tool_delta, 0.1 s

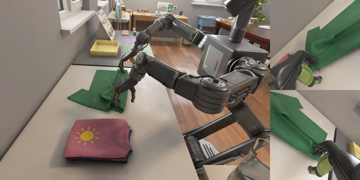R -9 465 1003, 14 99 1, -99 14 -4, 52, tips 15 14 124, 21 80 126, 4 80 126, -13 80 122, -28 83 109. L -12 464 661, 15 99 0, 99 -15 3, 51, tips 15 -14 125, 21 -80 126, 4 -80 125, -12 -81 122, -28 -83 109. Base. Camera 495, 4 52 85, 100 -7 0

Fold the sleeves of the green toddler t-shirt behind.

R500500502500500500501t500500500i500500500m500500500r500500500l500500500 L500500503t500500500i500500500m500500500r500500500l500500500 B500500500
